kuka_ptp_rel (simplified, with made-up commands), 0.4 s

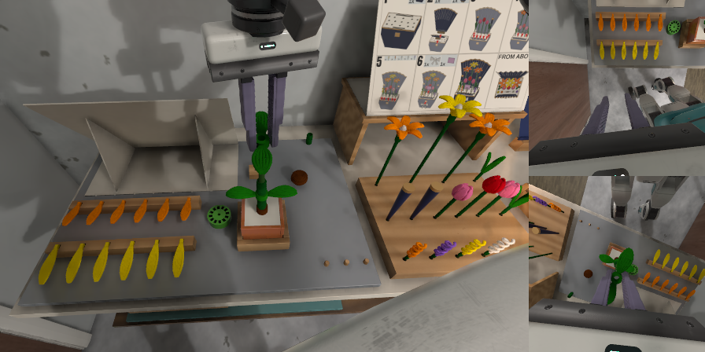R joints 112 36 -93 102 -70 96 -107, 426 -137 1070, 0 0 -100, 9 100 0, 24. L joints 159 62 -135 121 -57 93 38, 335 300 1103, 0 0 -100, -17 -99 0, 38. Torso joints 367. Base. Head -22 49. Camera 142 -29 1333, 61 -24 -76, -37 -93 0

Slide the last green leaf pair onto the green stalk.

R: PTP_REL {A1 -2.43, A2 0.55, A3 -1.00, A4 2.02, A5 -2.46, A6 -2.30, A7 0.37}
R: GRIP(0.0)
